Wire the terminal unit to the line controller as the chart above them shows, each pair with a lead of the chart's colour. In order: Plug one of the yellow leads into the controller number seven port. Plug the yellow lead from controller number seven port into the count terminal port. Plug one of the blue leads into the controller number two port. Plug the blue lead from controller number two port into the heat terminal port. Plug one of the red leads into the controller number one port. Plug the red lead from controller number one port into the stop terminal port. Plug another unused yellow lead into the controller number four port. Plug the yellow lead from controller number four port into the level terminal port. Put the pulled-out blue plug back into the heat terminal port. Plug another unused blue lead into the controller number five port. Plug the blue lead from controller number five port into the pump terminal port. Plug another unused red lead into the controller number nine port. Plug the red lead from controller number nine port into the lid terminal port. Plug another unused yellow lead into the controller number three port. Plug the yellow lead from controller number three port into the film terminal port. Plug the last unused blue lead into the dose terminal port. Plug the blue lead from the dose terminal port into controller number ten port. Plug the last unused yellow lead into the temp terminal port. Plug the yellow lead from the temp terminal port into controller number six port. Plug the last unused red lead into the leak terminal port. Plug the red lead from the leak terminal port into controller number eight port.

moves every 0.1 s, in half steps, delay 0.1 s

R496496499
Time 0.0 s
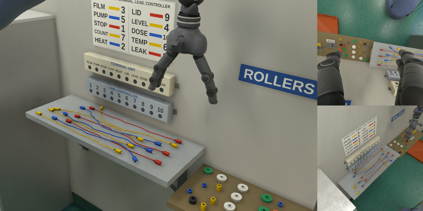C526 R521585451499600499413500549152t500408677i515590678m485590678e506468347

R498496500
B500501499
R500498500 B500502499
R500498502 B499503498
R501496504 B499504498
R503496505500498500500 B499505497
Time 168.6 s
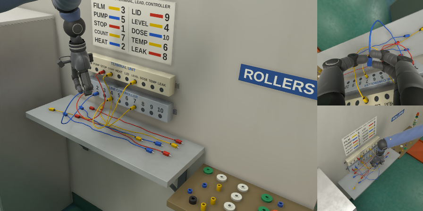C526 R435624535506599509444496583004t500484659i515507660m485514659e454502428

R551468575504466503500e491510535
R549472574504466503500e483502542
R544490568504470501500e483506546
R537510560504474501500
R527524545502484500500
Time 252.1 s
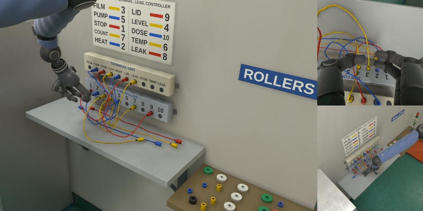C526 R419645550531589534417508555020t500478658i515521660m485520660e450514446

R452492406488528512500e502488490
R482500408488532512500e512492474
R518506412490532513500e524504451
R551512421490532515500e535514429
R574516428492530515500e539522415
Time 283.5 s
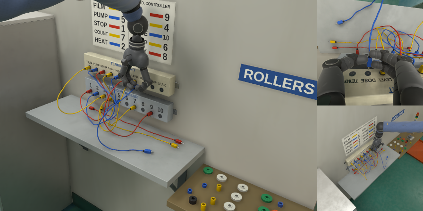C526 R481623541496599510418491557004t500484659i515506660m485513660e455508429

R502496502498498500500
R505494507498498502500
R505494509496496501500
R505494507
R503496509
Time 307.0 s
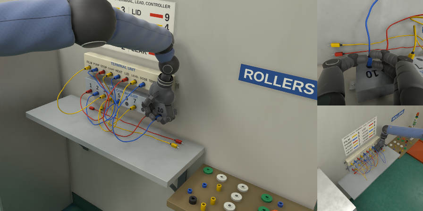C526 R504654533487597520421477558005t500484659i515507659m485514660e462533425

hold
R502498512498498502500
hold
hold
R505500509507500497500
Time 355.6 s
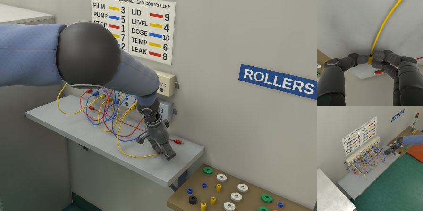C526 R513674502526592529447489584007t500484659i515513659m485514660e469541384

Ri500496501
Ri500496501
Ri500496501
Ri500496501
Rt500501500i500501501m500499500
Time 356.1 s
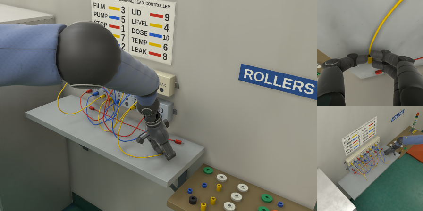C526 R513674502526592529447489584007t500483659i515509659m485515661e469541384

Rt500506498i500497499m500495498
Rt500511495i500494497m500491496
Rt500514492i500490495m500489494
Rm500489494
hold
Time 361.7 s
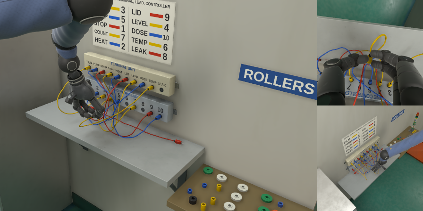C526 R442653535524594523416508554004t500485659i515509661m485513661e459521428

R568502545e500520510
R573500536e501516506
R567494541e495508517
R549492552t500513492i500489494m500489494e489508535
R532492554t500514491i500488493m500488493e488512539
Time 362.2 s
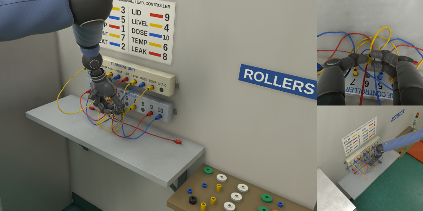C526 R459654548524594523416508554004t500485659i515509661m485513661e458523433

R520496544t500513492i500489494m500489494e491516533
R509498522t500511494i500491495m500491495e495512519
Re499510508
hold
R498496500
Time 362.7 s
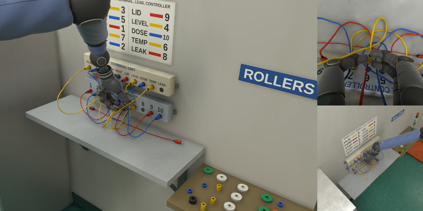C526 R463654554524594523416508554004t500485659i515509661m485513661e456524437

hold
hold
hold
hold
hold
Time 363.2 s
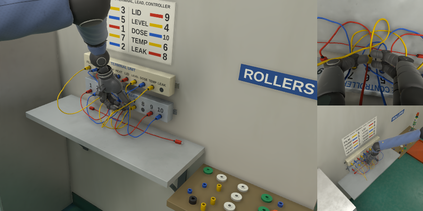C526 R463654554524594524416508554004t500485659i515509661m485513661e456524437

R486496486
R472496473498500500500
R459496461
R448498456
R437498460e507500481
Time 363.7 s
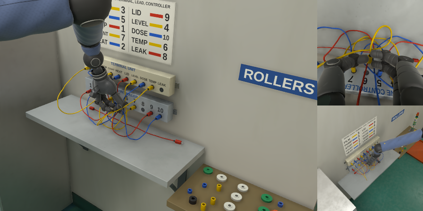C526 R453654545525594523416509554004t500485659i515509661m485513661e458523432

R434498470e501496496
R443498479e500498500
R456498485e500500502
R475498492
hold
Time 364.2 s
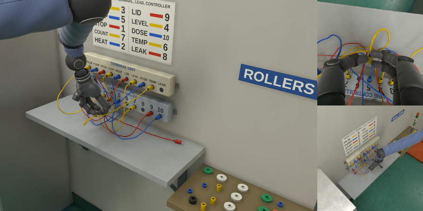C526 R442654541525594523416509554004t500485659i515509661m485513661e458522432

R498496500
hold
hold
R510496516
R526496528
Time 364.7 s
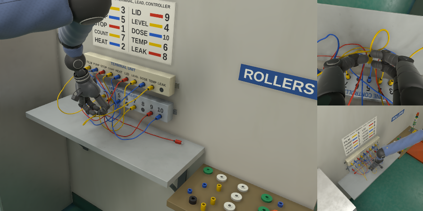C526 R444654542525594523416509554004t500485659i515509661m485513661e458522433

R549500522
R569500509
R568496517e503508494
R553492537e493504519
R535494546t500511493i500490495m500490494e489508533
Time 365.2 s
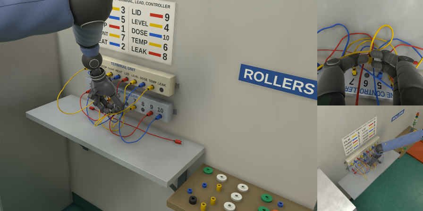C526 R459654549524594523416508554004t500485659i515509661m485513661e458524434

R522496540m500491495
R509498522
hold
R498496498
hold
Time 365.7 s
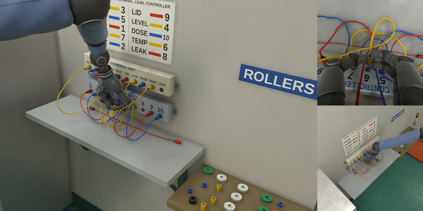C526 R463654554524594523416509554004t500485659i515509661m485513661e456524437

hold
R496506499
R496514499
R500510502
R503504507t500512492m500490494
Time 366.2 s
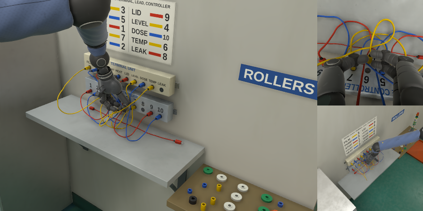C526 R463655554524594523416508554004t500485659i515509661m485513661e457526437

R503496509t500513492i500489494m500489494
R503488509t500514491i500488493m500488493
R501490506
R499492504
hold
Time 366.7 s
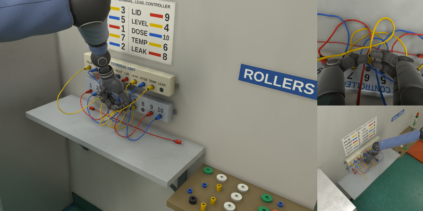C526 R463654555524594523416508554004t500485659i515509661m485513661e456525437

hold
Rt500511493i500490495m500490495
R500492502502500498500i500491495m500491495
R501488504505500497500
R501486504507500495500
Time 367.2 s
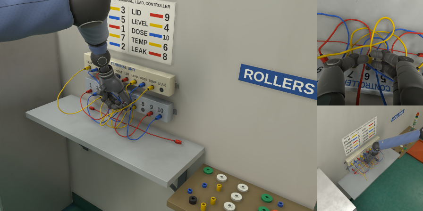C526 R464653555525594525416508554004t500485659i515509661m485513661e456525437

R501490504
R501496506502500498500
R501500508
R503502509
R503500507500500498500
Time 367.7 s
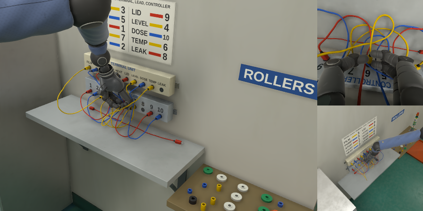C526 R465652557527593527416508554004t500485659i515509661m485513661e457525437

R505498507503500496500t500512493i500490495m500490494
R507496509505500495500t500514491i500488493m500488493
R506496511507500493500e500502502
R506496511507500495500
R506494511505500497500
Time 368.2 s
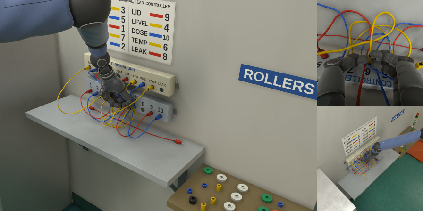C526 R466652559530590531416509554004t500485659i515509660m485513661e457525436

R508494513
R510496516
R510494516
R511494520
R515496523
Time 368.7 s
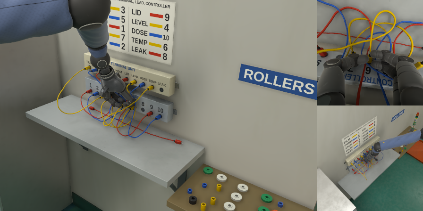C526 R467652560530590533416509554004t500485659i515509660m485513661e457526436

R498498502500500500500
R498496500500502500500
hold
R499496504
hold
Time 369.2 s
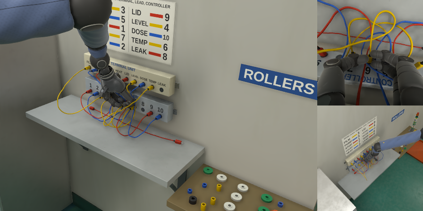C526 R467652560531589533416509554004t500485659i515509660m485513661e457526435

hold
R499496504t500515491
R498496502500500500500t500512492i500491495m500491494
Rt500503497i500501498m500499497
Rt500494500i500510500m500507499
Rt500492501i500512501m500509500
Rt500491501i500513501m500509500
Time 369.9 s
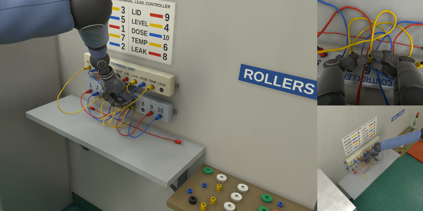C526 R467652560531589533416509554010t500482659i515513659m485516660e458526435

R496496499t500494499i500511501m500507500
R492492497t500496499i500511502
R482478485i500510503
R470462469t500499500i500509503
R453454450t500501500i500505502m500499500e508470463
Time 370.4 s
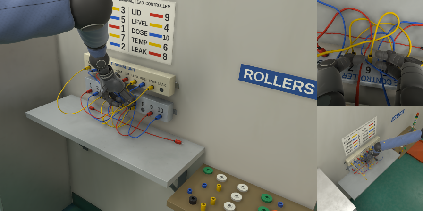C526 R465650558531589533416509554028t500474658i515525660m485524660e458524432

R439454434i500497500m500498500e509468455
R437462425i500495499m500497500e510472451
R436472419t500502500i500495499e510478449
R438480416e510482447
R440482414e511486445
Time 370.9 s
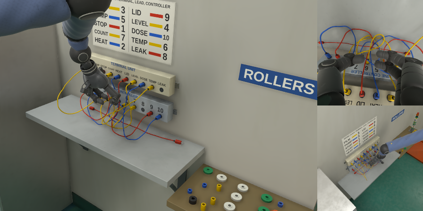C526 R448640536531589534416508554023t500476658i515522660m485522660e461515418

R444484418e508486451
R449486425
R467490454
hold
hold
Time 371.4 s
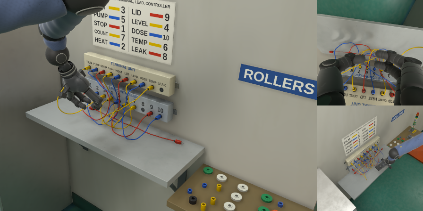C526 R439637522531589534416508554022t500477658i515522660m485521660e462512409

hold
hold
hold
R496496497
R496498497
